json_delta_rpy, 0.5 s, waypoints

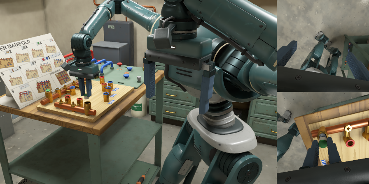R 395 -270 979, 0 1 -100, 75 -66 -1, 19. L 270 309 1186, 0 1 -100, 58 -82 0, 110. Base. Camera 474 747 1399, -26 -89 -39, -96 28 0

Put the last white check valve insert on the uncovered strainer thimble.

{"right": {"position": {"x": 0.0, "y": 0.4, "z": -10.3}, "grip": 0.15}, "left": {"position": {"x": 0.1, "y": 0.0, "z": 0.2}}, "base": {"forward": 0.0, "left": -0.2, "turn_left": 0.0}}
